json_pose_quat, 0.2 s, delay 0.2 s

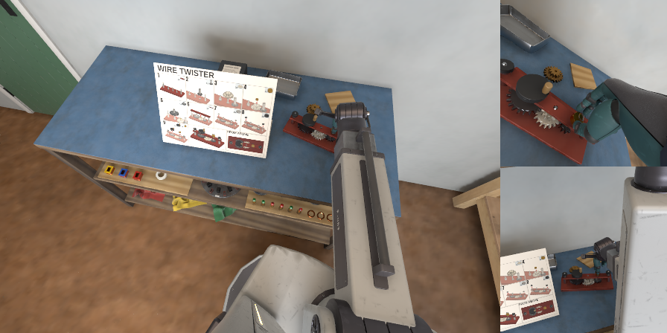R 631 248 931, 0 0 -100, 99 10 0, 19, tips 15 31 122, 24 64 123, 6 65 123, -9 31 78, -18 32 70. Base. Head 34 63. Camera 6 208 1663, 37 26 -89, 57 -82 0
{"arm": {"position": [0.631, 0.248, 0.931], "rotation": [0.000, -0.670, -0.743, 0.001], "gripper": 0.019, "thumb": [0.015, 0.031, 0.122], "index": [0.024, 0.064, 0.123], "middle": [0.006, 0.065, 0.123], "ring": [-0.009, 0.031, 0.078], "little": [-0.018, 0.032, 0.070]}, "base": [0.000, 0.000, 0.000], "head": [0.602, 1.100]}

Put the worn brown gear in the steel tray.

{"arm": {"position": [0.632, 0.249, 0.948], "gripper": 0.027, "thumb": [0.015, 0.025, 0.122], "index": [0.024, 0.070, 0.123], "middle": [0.006, 0.070, 0.123]}}
